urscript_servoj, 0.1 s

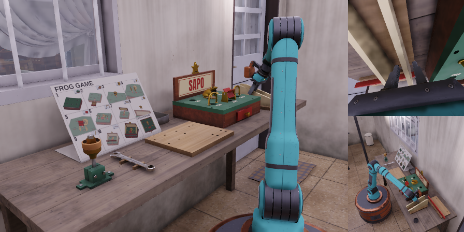R joints 6 14 95 31 60 -76, 845 12 868, 28 42 -87, -83 55 0, 34. Base. Camera -898 235 1224, 95 13 -28, 13 -99 -3
servoj([0.1115, 0.2502, 1.6579, 0.5416, 1.0413, -1.3309])
rq_move(176)
set_base([0.000, 0.000, 0.0000])

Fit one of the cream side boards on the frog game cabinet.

servoj([0.1062, 0.2557, 1.6640, 0.5456, 1.0269, -1.3334])
